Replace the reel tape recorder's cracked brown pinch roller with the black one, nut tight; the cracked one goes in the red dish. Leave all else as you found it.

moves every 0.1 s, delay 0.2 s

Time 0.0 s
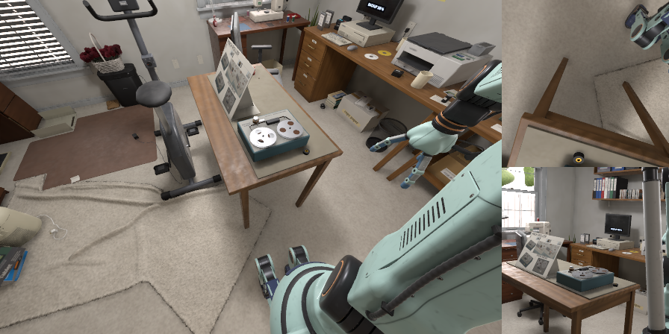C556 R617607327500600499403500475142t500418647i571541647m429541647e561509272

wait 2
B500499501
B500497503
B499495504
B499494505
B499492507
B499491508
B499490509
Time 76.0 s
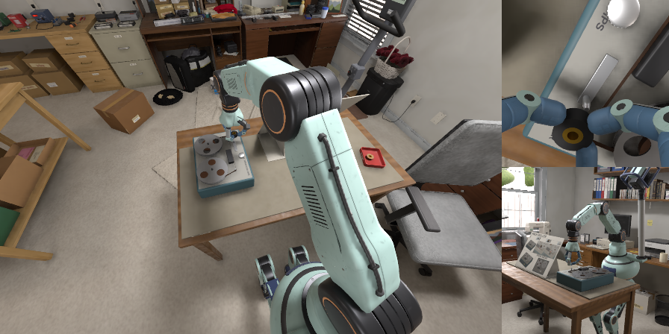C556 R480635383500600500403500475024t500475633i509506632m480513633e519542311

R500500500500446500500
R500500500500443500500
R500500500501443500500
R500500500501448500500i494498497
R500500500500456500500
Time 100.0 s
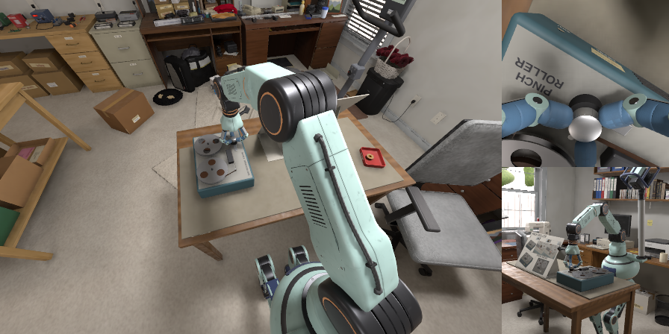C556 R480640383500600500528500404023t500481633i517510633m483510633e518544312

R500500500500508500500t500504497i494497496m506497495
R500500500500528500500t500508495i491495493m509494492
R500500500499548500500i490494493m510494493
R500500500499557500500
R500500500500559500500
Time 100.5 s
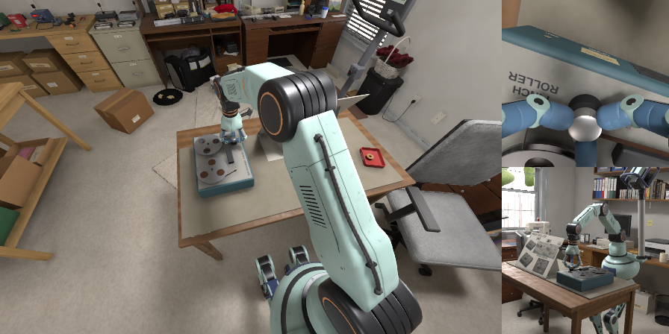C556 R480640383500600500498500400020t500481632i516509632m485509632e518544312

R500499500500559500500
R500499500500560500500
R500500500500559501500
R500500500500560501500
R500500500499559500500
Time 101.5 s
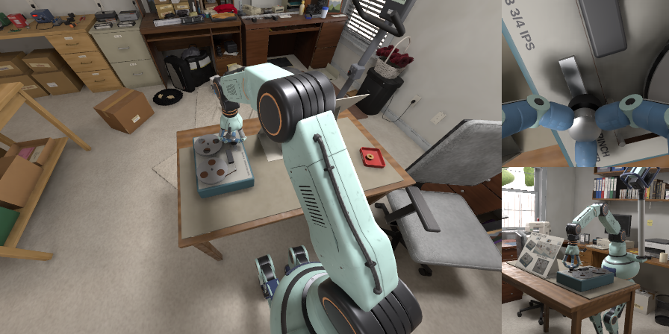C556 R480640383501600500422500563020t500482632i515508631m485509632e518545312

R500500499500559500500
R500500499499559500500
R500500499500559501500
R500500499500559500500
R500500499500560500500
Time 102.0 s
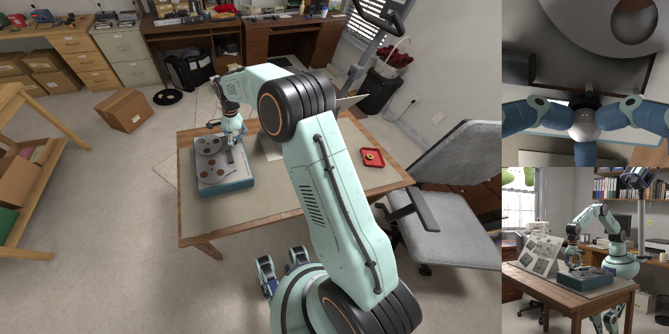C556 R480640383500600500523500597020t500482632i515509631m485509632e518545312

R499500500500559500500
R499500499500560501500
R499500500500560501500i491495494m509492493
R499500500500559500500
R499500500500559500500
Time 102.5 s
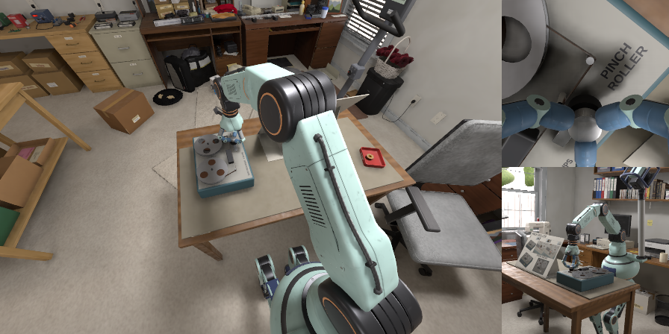C556 R480640383500600500598500522020t500482632i515509632m485509632e518544312

R499500500500559500500
R499500500500556500500
R499500500500535500500
hold
hold
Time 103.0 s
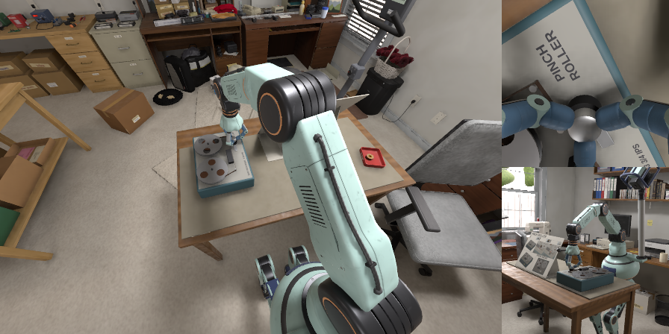C556 R480640383500600500568500426020t500482632i515509631m485508632e518544312

hold
Rt500503498i495497497m505496497
R499500500500499500500t500499500i499500500m501500500
R500500500500494500500t500498500i502501500m498501500
R500500501500486500500t500496500i503502500m496502500
R500500501500469500500
R500500500500451500500
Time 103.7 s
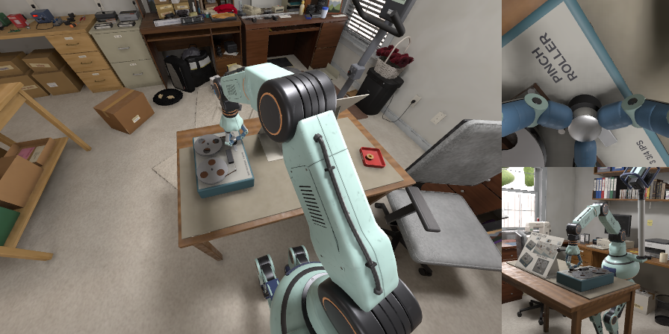C556 R480640383500600500569500428023t500480632i517510632m483509632e518544312

R500500500500442500500
R500500500500442500500i501501500m499501500
R500500500500442500500
R500500500501441500500t500500501i501501501
R500500500501442500500
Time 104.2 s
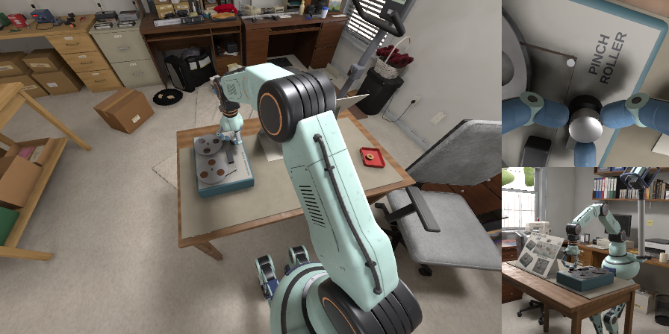C556 R480640383500600500599500514029t500477632i519511632m481511632e518544312

R500500500500441499500
R500500500500441499500
R500500500500441500500
R500500500500442500500
R500500500500442500500
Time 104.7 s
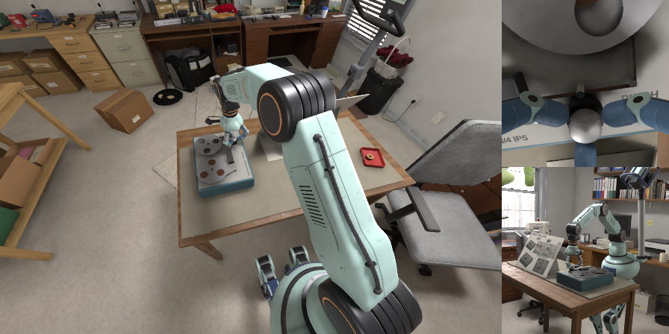C556 R480640383500600500531500595030t500477633i520512633m480511632e518544312

R500500500500441500500
R500500500500441500500
R500500500501441500500
R500500500501441500500
R500500500500441499500
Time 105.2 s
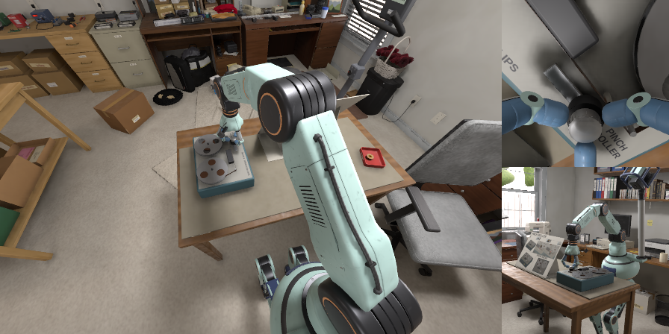C556 R480640383500600500429500570030t500477633i520512633m480511632e518544312

R500500500500441499500
R500500500500441500500
R500500500501442500500
R500500500501442500500
R500500500500442499500
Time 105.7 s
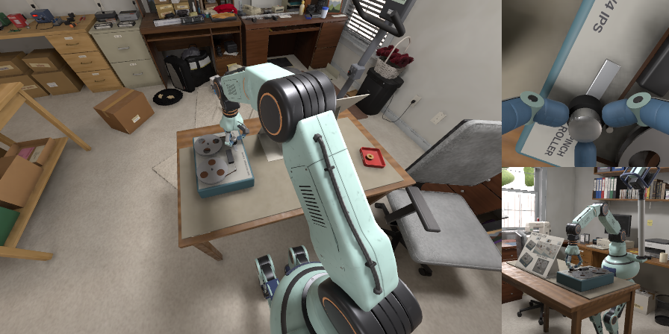C556 R480640383500600500406500467030t500477633i520512633m480511632e518544312

R500500500500441499500
R500500500500441500500
R500500500500442500500
R500500500501445500500
R500500500501466500500
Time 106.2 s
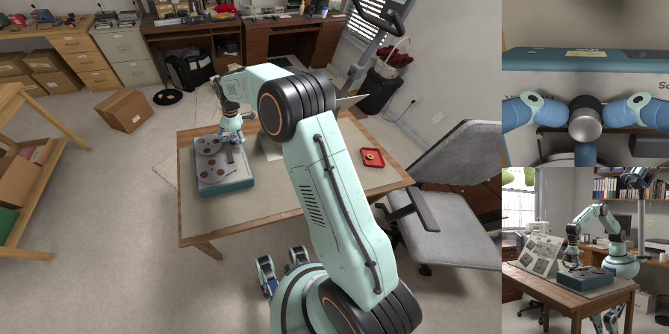C556 R480640383500600500487500401030t500477633i520512633m480511632e518545312

R500499500500488500500
hold
R500500500500500500500
hold
Rt500505500i496497500m504498500
hold
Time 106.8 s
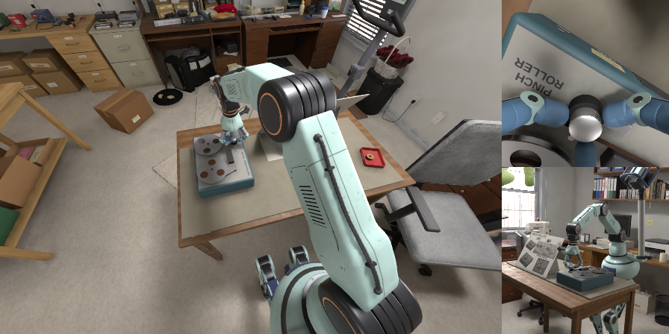C556 R480640383500600500529500404030t500477633i520512633m480511632e518544312

Rt500505500i496497500m504498500
R500501500500501500500t500499500i495497500m504498500
Rt500500499i498499498m501499499
R500500500500503500500t500503497i494497495m505497496
R500500500500508500500t500507496i491495493m509495494
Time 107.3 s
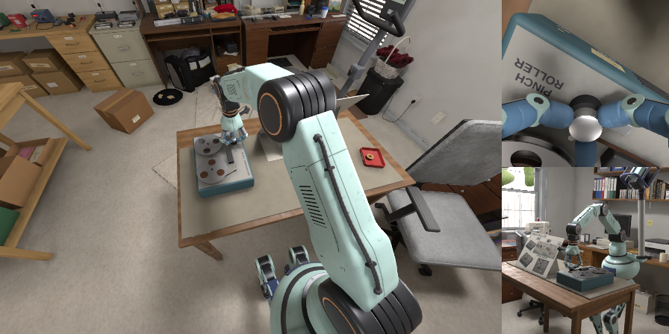C556 R480640383500600500528500404022t500480633i516509634m484509633e518544312

R500500500500528500500t500508495i489494493m510494493
R500500500500548500500t500507496i490494494m509494494
R500500500500557501500
R500499500499558501500
R500499500499559500500
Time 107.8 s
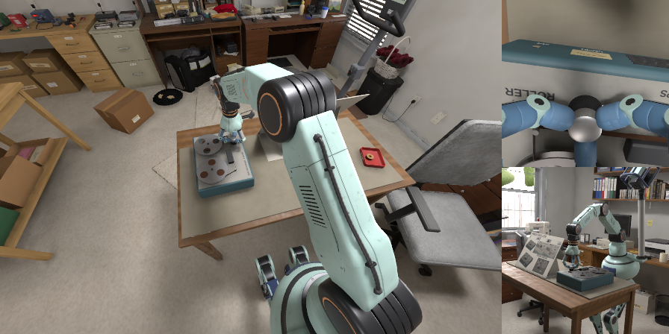C556 R480641383500600500477500403020t500482632i516508632m485509631e518544312

R500500500499560500500
R500500500500559500500
R500500500500559500500
R500500500500560500500
R500500500499559500500
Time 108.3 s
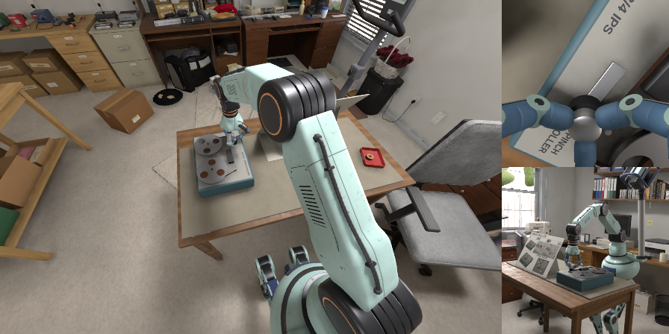C556 R480641383500600500402500479020t500482632i516508632m485508631e518544312

R500500499499558501500
R500500499500559501500
R500500499500559500500
R500500499499559500500
R500500500499559500500
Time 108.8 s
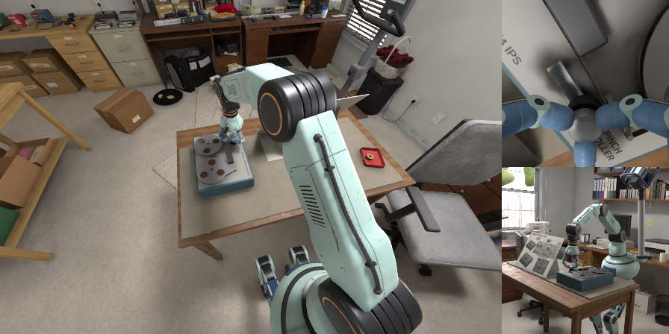C556 R480641383500600500438500579020t500482631i516508632m485509632e518544312

R500500500500559500500
R500500499500560500500
R499500499500559501500
R499500500500558500500
R499499500500560500500
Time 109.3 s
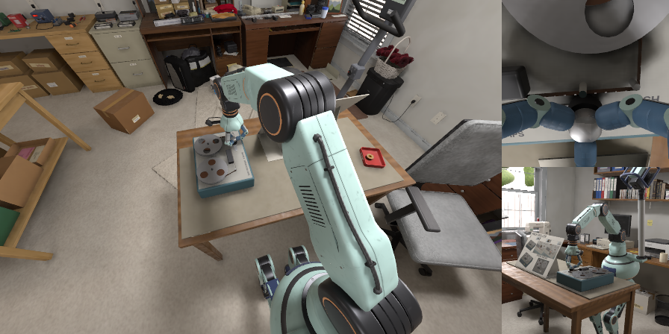C556 R480641383500600500543500590020t500482631i516508632m485509631e518545312

R499500500500559500500
R500500500500559501500
R500500500500559501500
R499500500500560500500
R499500500499559500500
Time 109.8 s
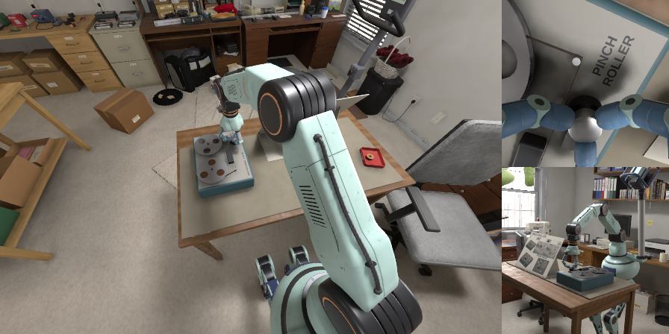C556 R480641383500600500600500500020t500482631i516508632m485509631e518544312

R500500500500556500500
R500500500500535500500
R500499500500512500500
hold
R500500500500500500500t500504498i491496494m507495495
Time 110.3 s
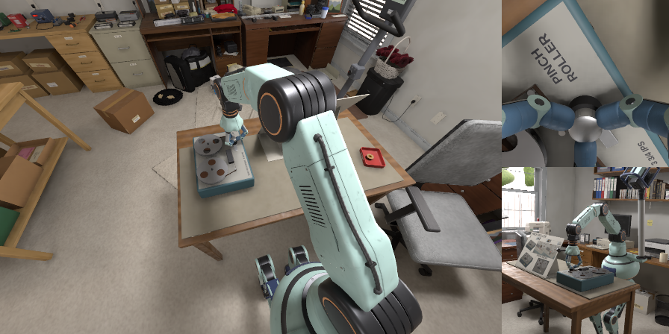C556 R480641383500600500565500424020t500482631i516508632m485509631e518544312

Rt500502499i494497497m504497497
Rt500501500i498499499m502499499
R500500500500499500500t500499500i501500500m499501500
R500500500500495500500t500497500i503501500m498502500
R500500500500487500500i503502500m497502500
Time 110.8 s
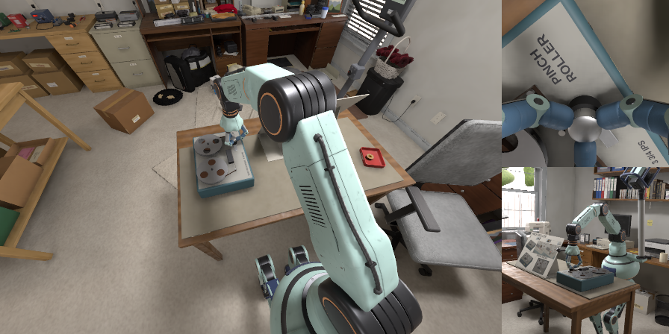C556 R480641383500600500565500424021t500481632i516509632m484509632e518544312

R500500500500469500500m498501500
R500499500500452499500t500499500m498501500
R500499500501444499500t500499500i501501500
R500500500501442500500m499501501
R500500500500443500500
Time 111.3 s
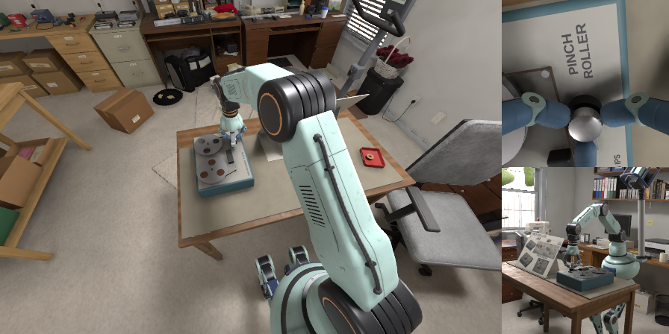C556 R480640383500600500595500470028t500478632i519511633m481511632e518544312

R500500500500443500500
R500500500500442500500t500499501
R500500500500442500500
R500500500500443500500
R500500501500443500500
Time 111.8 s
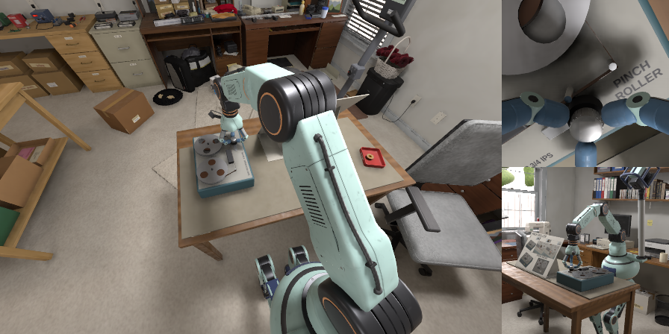C556 R480640383500600500571500571030t500477632i520511633m480512633e518544312

R500500501501443500500
R500500500501442500500
R500500499500443499500
R500500500500443499500
R500500500500442500500
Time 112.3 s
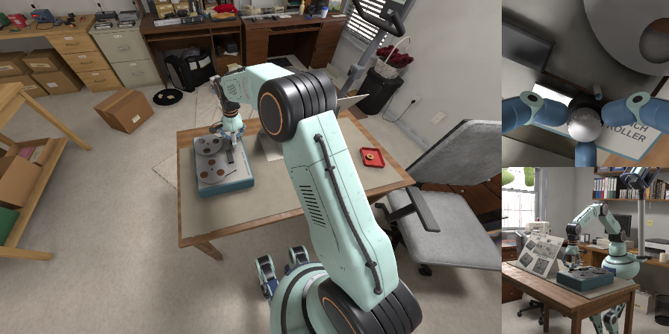C556 R480640383500600500471500596030t500477633i520511633m480512633e518544312

R500500500500447500500
R500500500500466500500
R500501500500488500500
hold
R500500500
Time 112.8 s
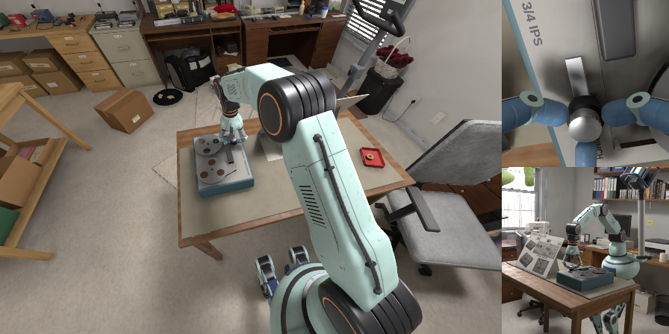C556 R480640383500600500409500542030t500477633i520511633m480512633e518544312

Rt500505500i496498500m504497500
hold
R500499501t500505500i496498500m504497500
Rt500504500i495498500m501500500
R500500500501501500500t500502498i496498497m504498497
R500500500501503500500t500508494i488493491m513493491
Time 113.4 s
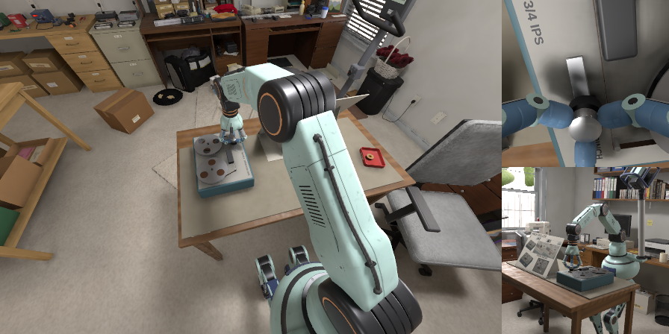C556 R480640383500600500409500542023t500481633i517510633m483510633e518545312

R500500501500507500500t500511491i484491487m517490487
R500500501499522500500m515490489
R500499500500537500500
R500499500500543500500t500512492i483491487m515489488
R500499500500544500500t500514491i481490485m517488486
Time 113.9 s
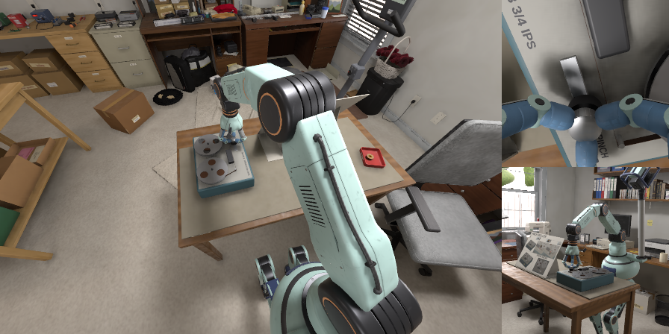C556 R480641383500600500418500557019t500482632i516508632m486509632e518545312

R500499500500545501500t500515489i479489483m519488483
R500499500500544501500
R500499500500544500500m519488484
R500499500500544500500
R500499500500542500500
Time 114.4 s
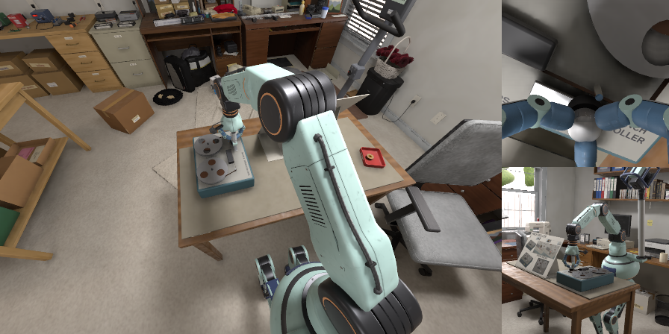C556 R480641383500600500487500599019t500482632i515508632m485509632e518544312

R500499500500539500500
R500499500500534500500
R500499500500529500500
R499499500500526500500
R499499500500522500500
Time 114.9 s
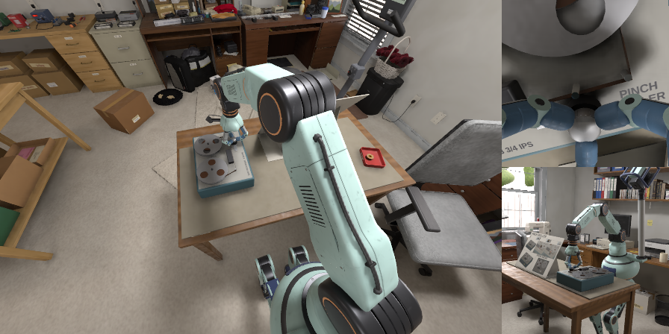C556 R480641383500600500558500582019t500482632i516508632m486509632e518544312

R500499500500513500500t500515490m518484484
hold
Ri477493482
Ri477494482m516482483
R499500500500502501500
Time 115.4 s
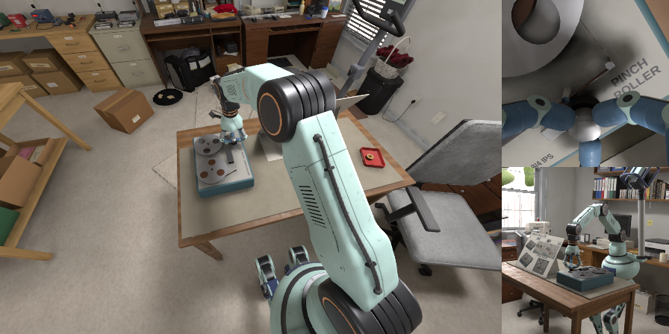C556 R480641383501600500580499560019t500482632i517505632m487512632e518544312

R499500500500510501500
R500499500500519501500
R500500500500523500500i476495482m516480483
R499500500499524500500
R499500500499524501500
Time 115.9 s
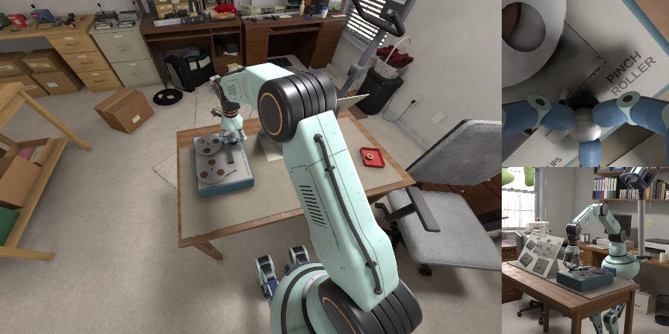C556 R480641383500600501590500544019t500482632i517505632m487512632e518544312

R500500500500524501500i477495483m514477482
R500500500501524500500
R499500500500522500500
R499500499500514500500i477499484m512473481
hold
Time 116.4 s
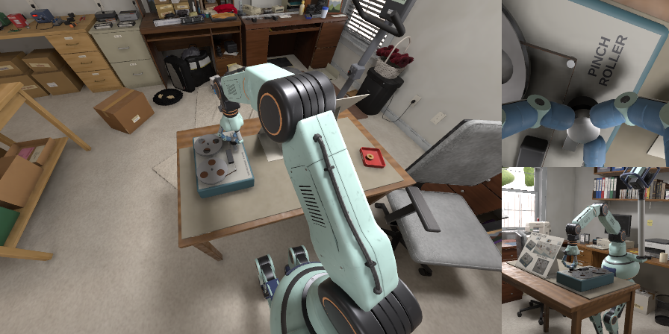C556 R480641383500600500600500502019t500482632i515504631m489516632e518545312

Rt500516489i478501485m511472481
hold
Rt500512492i483499489m510477486
Rt500504497i494500497m505493496
Rt500499500i501500500m499500500
R499500498500501501500t500497500i503502500m497502500
R499498499t500495500i504503500m494502500
R500489499t500485502i514512503m483506503
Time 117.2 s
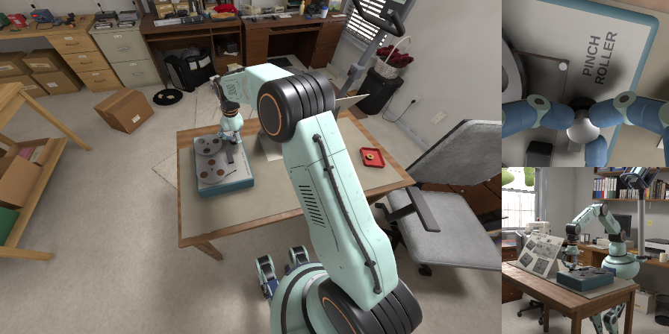C556 R480641383500600500600500494020t500481632i516503631m490516632e518545312

R500478499t500485507i520517510m480504509
R501467495t500486508i514512509m484502508
R501461489i506506505
R503464475i499501501m497499501
R504472462
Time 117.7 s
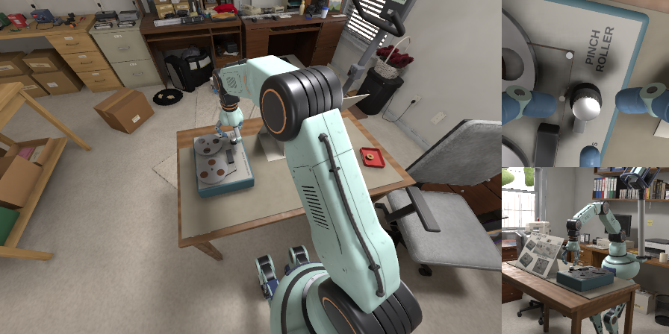C556 R480632382500600500600500494059t500464638i534518640m469521639e519541309

R505480456
R505486458
R504491466m500499500
R502494475
R501497487
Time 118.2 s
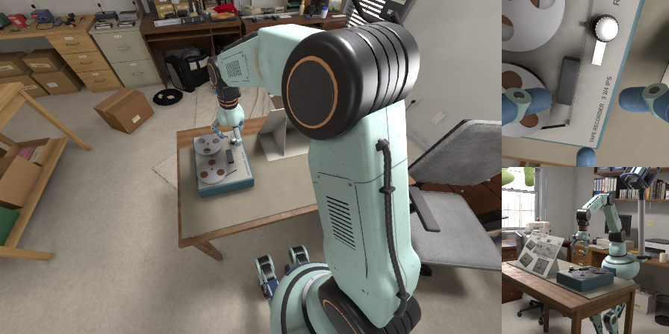C556 R482617364499600501600501494062t500461641i534519641m467520640e525524294

hold
hold
hold
hold
hold
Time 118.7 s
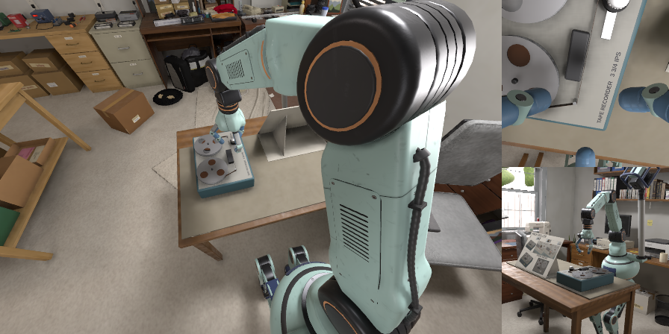C556 R483616357500600500600500494062t500461641i534519641m466519640e527520289

hold
hold
hold
hold
hold
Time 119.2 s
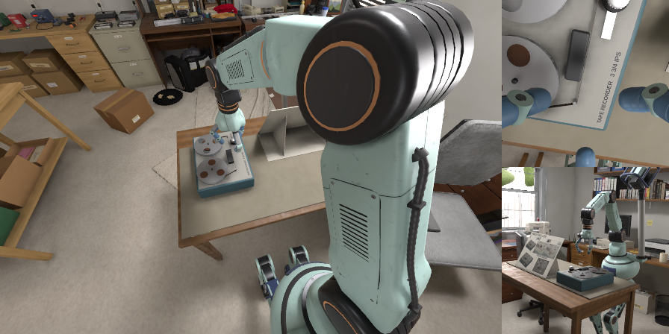C556 R483616357500600500600500494062t500461641i534519641m466519640e527520289

hold
hold
hold
hold
hold
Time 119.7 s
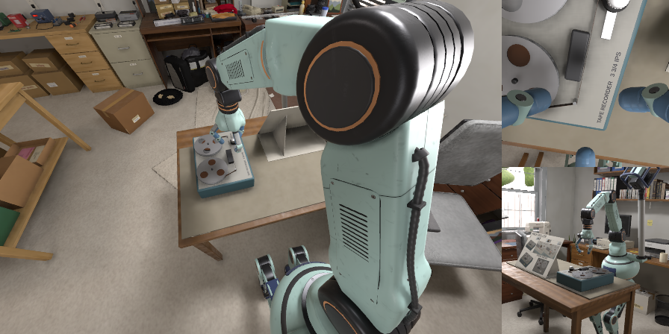C556 R483616357500600500600500494062t500461641i534519641m466519640e527520289

done
